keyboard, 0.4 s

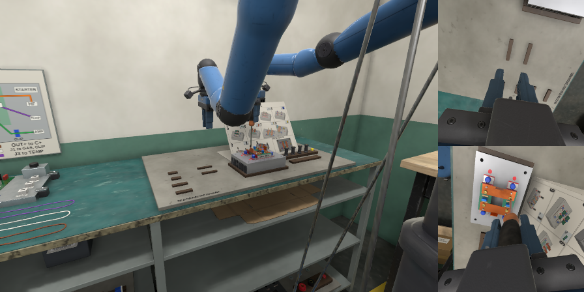R 144 152 938, 0 100 0, -77 0 64, 30. L -49 170 893, -2 100 7, 43 7 -90, 24. Base. Camera 386, 0 28 96, 100 1 0

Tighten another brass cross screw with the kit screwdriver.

R> f6 e27 x10
